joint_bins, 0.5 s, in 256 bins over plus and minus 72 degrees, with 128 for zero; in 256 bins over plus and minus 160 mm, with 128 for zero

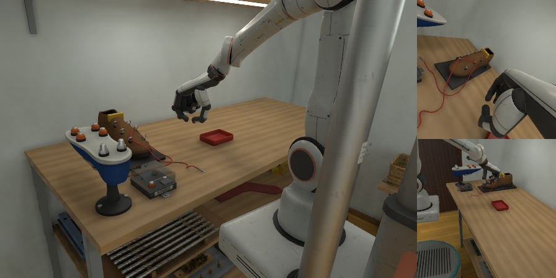R joints 8 -2 121 27 41 -75, 573 23 113, 2 -1 -100, 88 48 1, 2, tips 25 50 154, 26 84 156, 8 62 104, -14 57 92, -30 56 84. Torso joints 390. Base. Camera -251 546 445, 75 -55 -37, -58 -82 4

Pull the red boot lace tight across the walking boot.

127 145 117 128 166 50 3 128 128 129 129 127 129 128 128 128 128 128 129 128 128 128 128 128 128 128
